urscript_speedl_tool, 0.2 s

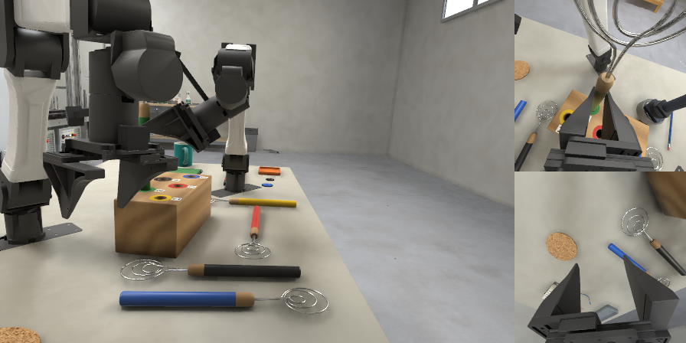R -212 152 459, -2 100 -5, 59 5 81, 75. L -213 63 698, -82 54 -16, -19 0 98, 19. Camera 298, 1 20 98, 100 -5 0

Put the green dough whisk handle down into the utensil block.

speedl(in_tool([0.000, 0.000, 0.000, 0.00, 0.00, 0.00]), a=5) # right
rq_move(0) # right
speedl(in_tool([-0.017, -0.002, 0.011, 0.02, 0.01, 0.03]), a=5) # left
rq_move(225) # left
